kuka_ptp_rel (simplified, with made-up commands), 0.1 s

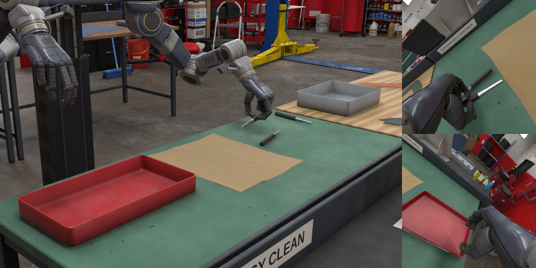R joints 68 74 -49 104 65 -98 19, 474 -353 245, 0 0 -100, 100 0 0, 40, tips 15 19 124, 23 74 125, 6 74 125, -10 40 66, -21 39 59. L joints 81 49 -79 107 38 -75 23, 478 344 48, 0 0 -100, -99 -14 0, 4, tips 18 -31 107, 19 -55 108, 6 -45 63, -10 -41 57, -22 -41 51. Torso joints 542. Base. Camera 1428 -901 520, -66 68 -32, 72 70 1

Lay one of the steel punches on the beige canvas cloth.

R: PTP_REL {A1 0.04, A2 -0.08, A3 -0.04, A4 0.08, A5 -0.04, A6 0.03, A7 0.00}
R: GRIP(40.0)
L: PTP_REL {A1 -4.75, A2 0.68, A3 0.49, A4 -1.08, A5 -1.27, A6 -0.55, A7 2.91}
L: GRIP(0.0)
L: SET_index({index_x 0.3, index_y -0.9, index_z 0.9})
L: SET_ring({ring_x 0.8, ring_y -1.5, ring_z -1.0})
